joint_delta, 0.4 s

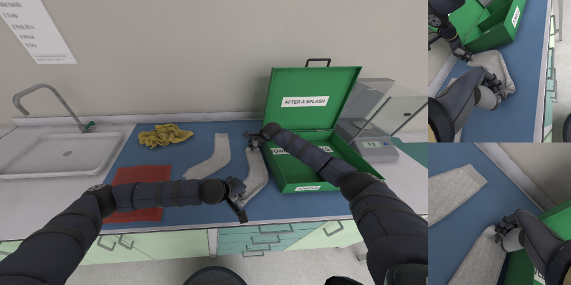R joints 55 41 -59 79 45 -61 34, 660 -272 916, -4 0 -100, 100 1 -4, 0, tips 17 45 120, 21 59 124, 4 61 124, -12 60 122, -28 62 109. L joints 57 15 -88 112 30 -66 47, 391 -121 915, 4 -5 -100, -61 79 -6, 2, tips 16 -44 119, 21 -59 123, 4 -62 123, -12 -62 122, -28 -64 109. Torso joints 760. Base. Head -6 43. Camera 132 -8 1477, 73 -7 -68, -10 -100 0

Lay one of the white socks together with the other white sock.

R499502500504508491498501t501507498i500492498m500496499r500497500l500496500 L496498500494487511501499t501493498i500506499m500504500r500504500l501504500 B500500500
